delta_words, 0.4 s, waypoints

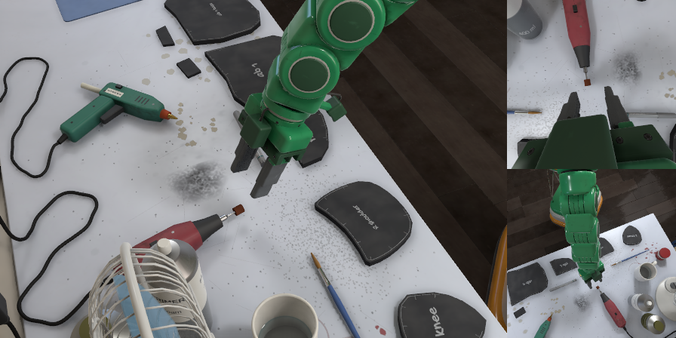R -42 654 545, -40 91 -14, -54 -11 83, 44. Camera 1485, -4 76 65, 100 6 0

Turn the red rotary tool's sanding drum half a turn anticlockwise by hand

R left 22 down 21 away 2 tipnear 19 ccw 2 tipright 20 close 23
